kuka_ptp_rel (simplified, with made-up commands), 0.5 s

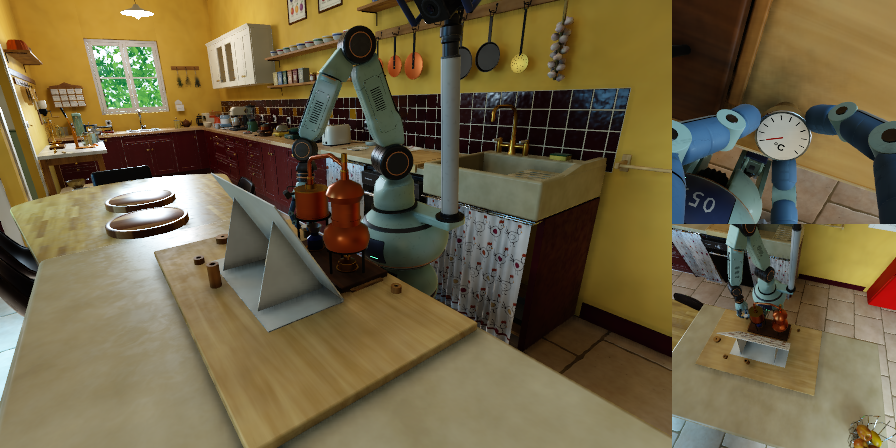R joints 21 8 143 24 22 56, 291 -85 64, 11 9 -99, -16 -98 -10, 35, tips 0 -26 147, 21 12 147, -22 13 147. Torso joints 308. Base. Camera 815 935 477, -50 -79 -34, -84 55 -4

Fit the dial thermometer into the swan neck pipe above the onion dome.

PTP_REL {A1 0.17, A2 -2.98, A3 -0.64, A4 -3.15, A5 3.36, A6 3.28}
GRIP(17.2)
SET_thumb({thumb_x 0.0, thumb_y 5.6, thumb_z -3.1})
SET_index({index_x -5.4, index_y -3.2, index_z -2.8})
SET_middle({middle_x 6.0, middle_y -3.8, middle_z -3.4})
